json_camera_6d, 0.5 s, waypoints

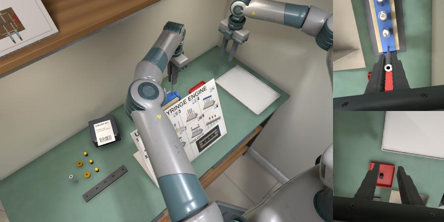R 289 -265 1091, 0 56 83, 64 64 -43, 38. L 28 -143 1046, 0 56 83, -65 -63 43, 13. Base. Camera 977, 0 -56 -83
{"right": {"position": [0.289, -0.265, 1.091], "rotation": [0.765, -0.532, 0.363, 0.644, 0.635, -0.427], "gripper": 0.038}, "left": {"position": [0.028, -0.143, 1.046], "rotation": [-0.763, 0.536, -0.361, -0.646, -0.631, 0.429], "gripper": 0.013}, "base": [0.000, 0.000, 0.000]}

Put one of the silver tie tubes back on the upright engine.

{"right": {"position": [0.288, -0.265, 1.091], "rotation": [0.761, -0.540, 0.360, 0.649, 0.631, -0.425], "gripper": 0.038}, "left": {"position": [0.028, -0.102, 1.106], "rotation": [-0.763, 0.538, -0.359, -0.647, -0.635, 0.423], "gripper": 0.007}, "base": [0.000, 0.000, 0.000]}
